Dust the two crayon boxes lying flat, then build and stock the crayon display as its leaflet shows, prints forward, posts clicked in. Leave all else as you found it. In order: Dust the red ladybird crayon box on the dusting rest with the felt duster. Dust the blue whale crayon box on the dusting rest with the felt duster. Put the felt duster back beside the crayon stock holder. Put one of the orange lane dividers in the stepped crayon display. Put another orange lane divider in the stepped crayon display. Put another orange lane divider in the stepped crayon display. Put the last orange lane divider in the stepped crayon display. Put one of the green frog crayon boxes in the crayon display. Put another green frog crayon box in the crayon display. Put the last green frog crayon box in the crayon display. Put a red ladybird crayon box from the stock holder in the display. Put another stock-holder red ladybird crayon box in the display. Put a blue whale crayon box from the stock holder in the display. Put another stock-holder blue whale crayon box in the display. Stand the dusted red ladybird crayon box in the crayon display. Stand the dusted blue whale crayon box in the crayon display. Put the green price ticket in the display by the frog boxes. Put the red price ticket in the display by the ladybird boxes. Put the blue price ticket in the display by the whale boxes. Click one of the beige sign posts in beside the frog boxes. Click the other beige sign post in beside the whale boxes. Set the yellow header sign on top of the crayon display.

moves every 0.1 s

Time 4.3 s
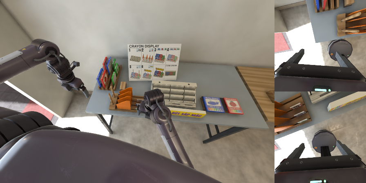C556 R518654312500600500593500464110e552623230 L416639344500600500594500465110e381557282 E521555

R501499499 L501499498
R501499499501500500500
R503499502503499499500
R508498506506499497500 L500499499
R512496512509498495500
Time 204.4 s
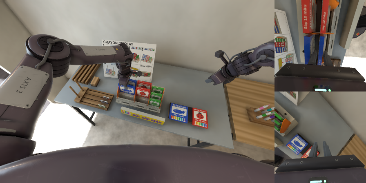C558 R601623348500592539582478552018e630547254 L484659362500600500473500404022e440552312 E500557

R500507497499489500540 L498487498
R500516494498478501540 L495475498501498500500e493484500
R501520492498472502540 L479473495503491498500e472480497
R501521491498469502540e499502505 L461477491504484497500
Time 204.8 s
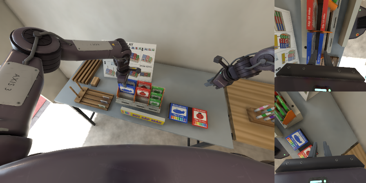C558 R601629347491593535569481569020e630547252 L482653361501600501476501403022e433546311 E500557

R500523490498468501540 L448480491506479495500e440487483
R500523490497468501540 L442482489506476495500e437490475
R502520492497468501540 L442478490507475495500e440493469
R503523490497468501539 L442480490507476495500e445496464
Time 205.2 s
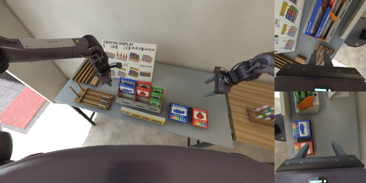C558 R603640343472594520522486596085e629549258 L456642357506599514515513402022e405541300 E500557

R504523490498468502500 L443480490506476495500e451496460
R505523490498469501500 L443480490506476495500e457499458
R505523489497469499500 L442480489506476495500e462502455
R505522490497468498500 L441480489507476495500e468503454
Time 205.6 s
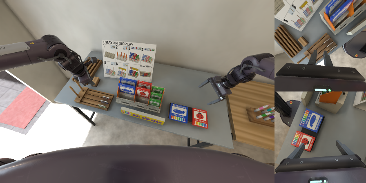C558 R605651339466594501475490596110e624551271 L431633354506596526551519416022e383540280 E500557

R505522490498468498500 L441481490507476495500
R506522490498468498500 L443481491506477496500
R507523490498468497500e475512532 L452484491505480496500
R507523491498468498500e474517529 L463487493504484497500
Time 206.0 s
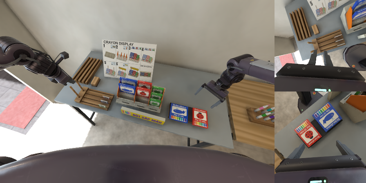C558 R608661335473595482431495573110e616554285 L407625350502593537578521441022e373544259 E500557

R508523491497469498500e472519527 L480492496502491499500
R509522492497470498500e473519523
R507518493498474498500e478514517
R505514494499480498500e483511511
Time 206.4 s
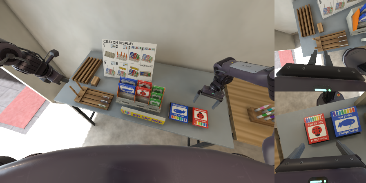C558 R611670332487594468407499536110e606560293 L402623349500592538582521447022e372545255 E500557

R503507496500489499500e489509506 L500499498
Re495507502
hold
R500500498
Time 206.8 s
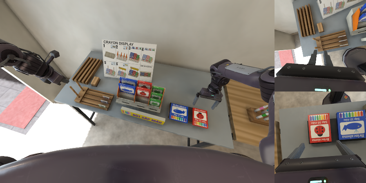C558 R612673331491594467403500526110e604563294 L402623349500592538582522447022e372545255 E500557

hold
hold
hold
hold
L501499499
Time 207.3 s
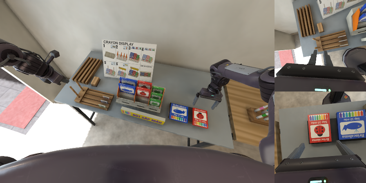C558 R612673331491594467404500526110e604563294 L402623349500592538582522447022e372545255 E500557

R501499498 L502499499
hold
hold
hold
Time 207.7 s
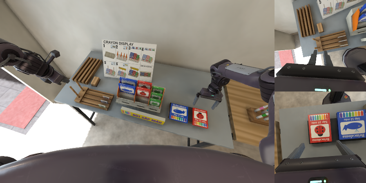C558 R612673331491594467404500526110e604563294 L402623349500592538582522447022e372545256 E500557

R499508496
R498516493
R497517493
R498515493
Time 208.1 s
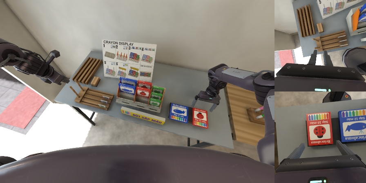C558 R612680329491594467404500526110e603567294 L402623349500592538582522447022e372545256 E500557

R498514493
R499513494
R499508496
hold
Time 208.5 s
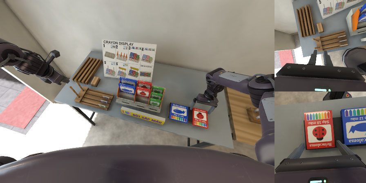C558 R611684328491594467404500526110e602570294 L402623349500592538582522447022e372545256 E500557

hold
R500499498500500500460
R500499498500500500460
R500499498500500500460
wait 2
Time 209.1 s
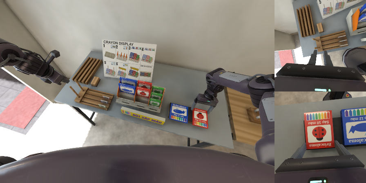C558 R611684327491594467404500526095e602570294 L402623349500592538582522447022e372545256 E500557

R500499499500500500460
R500499499500500500490
R500499498500500500490
R500499498500500500490
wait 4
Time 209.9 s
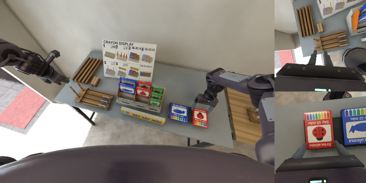C558 R611684328491594467404500526093e602570294 L402623349500592538582522447022e372545256 E500557

R500485498
R500472498
R500470498
R499475497
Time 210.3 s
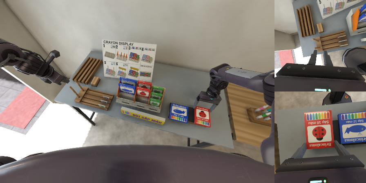C558 R611676327491594467404500526093e607563292 L402623349500592538582522447022e372545256 E500557

R499484499500500500500
hold
hold
hold
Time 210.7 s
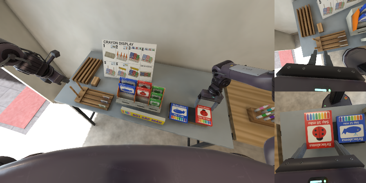C558 R611672328491594467404500526093e609561291 L402623349500592538582522447022e372545256 E500557

hold
hold
L500499498501500500500 B500502495
R500499498 B500507482
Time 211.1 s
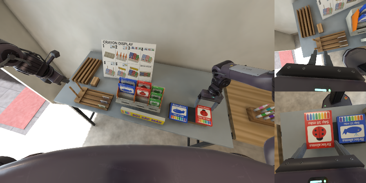C558 R611672328491594467404500526093e608561292 L402623349500592539582522447022e372545254 E500557

B501515464
B502521450
B503524442
B503524442
